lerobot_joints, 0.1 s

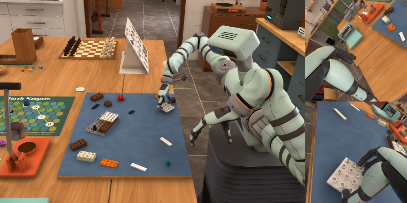R joints 90 101 -74 136 115 -44 17, 430 -198 41, -16 13 -98, 65 76 -1, 37, tips 13 4 95, 13 70 94, 5 37 58. L joints -24 95 98 113 151 -130 74, 369 421 304, 0 0 -100, -100 0 0, 81, tips 13 10 103, 18 -89 104, 3 -90 105. Torso joints 94. Base. Camera 567 1035 775, -5 -87 -50, -100 4 3
{"right_j1.pos": 89.8, "right_j2.pos": 101.5, "right_j3.pos": -74.3, "right_j4.pos": 136.0, "right_j5.pos": 115.3, "right_j6.pos": -44.0, "right_j7.pos": 16.7, "right_grip.pos": 46, "right_thumb_x.pos": 12.9, "right_thumb_y.pos": 3.8, "right_thumb_z.pos": 95.5, "right_index_x.pos": 13.3, "right_index_y.pos": 70.3, "right_index_z.pos": 93.5, "right_middle_x.pos": 5.4, "right_middle_y.pos": 36.8, "right_middle_z.pos": 58.0, "left_j1.pos": -23.6, "left_j2.pos": 94.6, "left_j3.pos": 98.0, "left_j4.pos": 112.7, "left_j5.pos": 150.9, "left_j6.pos": -129.9, "left_j7.pos": 74.4, "left_grip.pos": 100, "left_thumb_x.pos": 12.7, "left_thumb_y.pos": 10.4, "left_thumb_z.pos": 103.3, "left_index_x.pos": 17.8, "left_index_y.pos": -89.1, "left_index_z.pos": 104.3, "left_middle_x.pos": 3.4, "left_middle_y.pos": -89.5, "left_middle_z.pos": 105.2, "t1.pos": 94.1, "forward.pos": 0.0, "left.pos": 0.0, "turn_left.pos": 0.0}

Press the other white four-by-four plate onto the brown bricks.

{"right_j1.pos": 93.7, "right_j2.pos": 102.8, "right_j3.pos": -71.2, "right_j4.pos": 135.3, "right_j5.pos": 122.6, "right_j6.pos": -49.6, "right_j7.pos": 18.3, "right_grip.pos": 28, "right_thumb_x.pos": 13.9, "right_thumb_y.pos": 12.8, "right_thumb_z.pos": 94.5, "right_index_x.pos": 13.3, "right_index_y.pos": 64.1, "right_index_z.pos": 92.5, "right_middle_x.pos": 5.4, "right_middle_y.pos": 36.8, "right_middle_z.pos": 56.0, "left_j1.pos": -23.6, "left_j2.pos": 94.5, "left_j3.pos": 97.9, "left_j4.pos": 112.8, "left_j5.pos": 150.8, "left_j6.pos": -129.8, "left_j7.pos": 74.3, "left_grip.pos": 100, "left_thumb_x.pos": 12.7, "left_thumb_y.pos": 10.4, "left_thumb_z.pos": 103.3, "left_index_x.pos": 17.8, "left_index_y.pos": -89.1, "left_index_z.pos": 104.3, "left_middle_x.pos": 3.4, "left_middle_y.pos": -89.5, "left_middle_z.pos": 105.2, "t1.pos": 94.4, "forward.pos": 0.0, "left.pos": 0.0, "turn_left.pos": 0.0}
